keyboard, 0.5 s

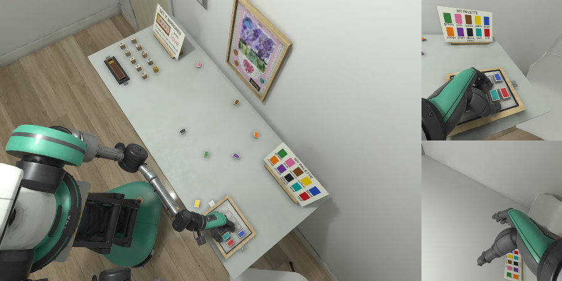R -40 446 -141, 75 -17 64, 66 13 -74, 96, tips 15 -12 123, 21 106 124, 4 106 125, -13 107 122, -28 104 102. L 90 985 -43, 40 74 -55, -81 0 -59, 28, tips 15 -17 124, 15 -78 125, 7 -43 73, -10 -40 62, -22 -39 58. Base. Camera 1004, 3 94 35, 100 -3 0

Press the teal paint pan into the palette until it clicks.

L> a13 r23 s9 k2 j3 x5 thumb 0 -1 0 index 1 2 0 middle -1 0 0 ring 0 0 3 little 0 0 2
